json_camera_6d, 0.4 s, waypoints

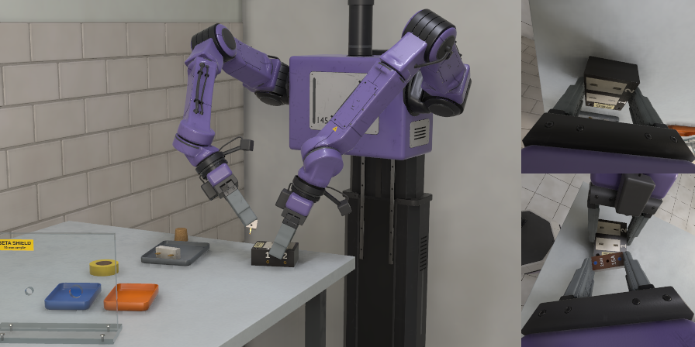R -25 96 1837, 57 82 -10, 2 -13 -99, 49. L 41 153 1819, -40 89 23, -18 17 -97, 70. Camera 494, 0 -99 -17
{"right": {"position": [-0.025, 0.096, 1.837], "rotation": [0.825, -0.558, 0.091, 0.018, -0.135, -0.991], "gripper": 0.049}, "left": {"position": [0.041, 0.153, 1.819], "rotation": [0.898, 0.430, -0.091, -0.179, 0.167, -0.970], "gripper": 0.070}}

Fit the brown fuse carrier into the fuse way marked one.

{"right": {"position": [0.005, 0.102, 1.824], "rotation": [0.711, -0.673, -0.205, -0.158, 0.131, -0.979], "gripper": 0.039}, "left": {"position": [0.041, 0.157, 1.819], "rotation": [0.900, 0.426, -0.091, -0.177, 0.169, -0.970], "gripper": 0.060}}
